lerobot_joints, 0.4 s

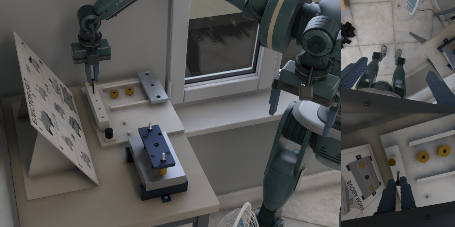R joints 8 105 -54 67 -53 57 -91, 235 -718 113, 1 1 -100, -75 66 0, 10. L joints 117 9 -88 88 -63 97 -98, 385 -35 389, 0 0 -100, 0 -100 0, 110. Torso joints 485. Base. Camera 1318 185 1171, -66 -38 -65, -53 85 4
{"right_j1.pos": 8.0, "right_j2.pos": 104.5, "right_j3.pos": -54.1, "right_j4.pos": 66.9, "right_j5.pos": -52.7, "right_j6.pos": 57.1, "right_j7.pos": -91.5, "right_grip.pos": 9, "left_j1.pos": 117.1, "left_j2.pos": 8.8, "left_j3.pos": -87.6, "left_j4.pos": 88.3, "left_j5.pos": -63.2, "left_j6.pos": 96.9, "left_j7.pos": -98.2, "left_grip.pos": 100, "t1.pos": 485.0, "forward.pos": 0.0, "left.pos": 0.0, "turn_left.pos": 0.0}

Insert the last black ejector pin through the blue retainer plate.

{"right_j1.pos": 8.3, "right_j2.pos": 105.6, "right_j3.pos": -54.3, "right_j4.pos": 67.5, "right_j5.pos": -52.2, "right_j6.pos": 57.5, "right_j7.pos": -91.5, "right_grip.pos": 0, "left_j1.pos": 117.1, "left_j2.pos": 8.8, "left_j3.pos": -87.6, "left_j4.pos": 88.4, "left_j5.pos": -63.2, "left_j6.pos": 96.9, "left_j7.pos": -98.2, "left_grip.pos": 100, "t1.pos": 485.2, "forward.pos": 0.0, "left.pos": 0.0, "turn_left.pos": 0.0}
